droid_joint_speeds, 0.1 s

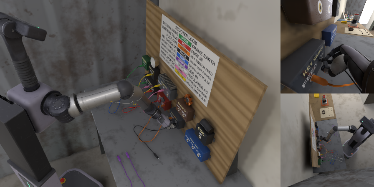R joints 109 40 8 79 64 59 21, 510 -523 71, 57 -45 -68, -62 -79 0, 1, tips 13 28 92, 15 47 94, 6 38 53, -8 36 47. Torso joints 799. Base. Camera -340 -833 1062, 64 41 -65, 54 -84 0

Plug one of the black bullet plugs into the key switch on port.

[0.00, 0.00, 0.00, 0.00, 0.00, 0.00, 0.00, 0.96, -0.010, -0.110, 0.030, -0.020, 0.110, 0.040, 0.000, -0.003, 0.035, 0.000, -0.023, 0.026, 0.000, -0.003, 0.002, 0.00]
